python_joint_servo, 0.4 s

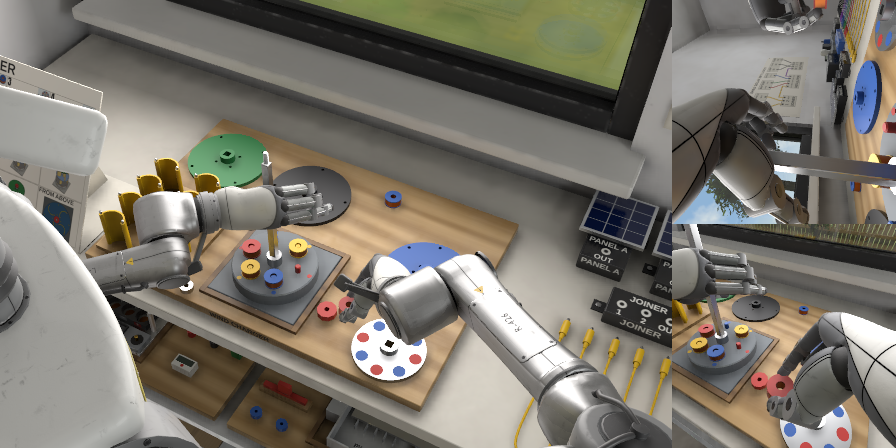R joints 67 33 -82 95 -119 30 -121, 507 122 141, -28 41 -87, 82 57 0, 14, tips 15 29 134, 17 69 135, 7 49 67, -11 46 60. L joints -14 33 -15 118 5 -9 -29, 559 324 159, 88 19 -43, -39 80 -45, 77, tips 10 3 134, 25 -102 135, 6 -78 120, -12 -71 113. Torso joints 826. Camera 39 -471 1086, 42 56 -72, 80 -60 0
right.servo_j([1.171, 0.580, -1.438, 1.651, -2.082, 0.526, -2.111])
right.gripper.move(0.014)
right.move_thumb(0.015, 0.029, 0.134)
right.move_index(0.017, 0.069, 0.135)
right.move_middle(0.007, 0.049, 0.067)
right.move_ring(-0.011, 0.046, 0.060)
left.servo_j([-0.243, 0.570, -0.260, 2.067, 0.082, -0.152, -0.509])
left.gripper.move(0.077)
left.move_thumb(0.010, 0.003, 0.134)
left.move_index(0.025, -0.102, 0.135)
left.move_middle(0.006, -0.078, 0.120)
left.move_ring(-0.012, -0.071, 0.113)
torso.move(0.826)

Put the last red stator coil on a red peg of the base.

right.servo_j([1.172, 0.580, -1.438, 1.650, -2.081, 0.526, -2.111])
right.gripper.move(0.000)
right.move_thumb(0.010, 0.053, 0.126)
right.move_index(0.020, 0.047, 0.127)
right.move_middle(0.007, 0.048, 0.068)
right.move_ring(-0.011, 0.046, 0.061)
left.servo_j([-0.243, 0.573, -0.261, 2.065, 0.087, -0.147, -0.508])
left.gripper.move(0.083)
left.move_thumb(0.010, 0.004, 0.133)
left.move_middle(0.006, -0.089, 0.128)
left.move_ring(-0.012, -0.082, 0.121)
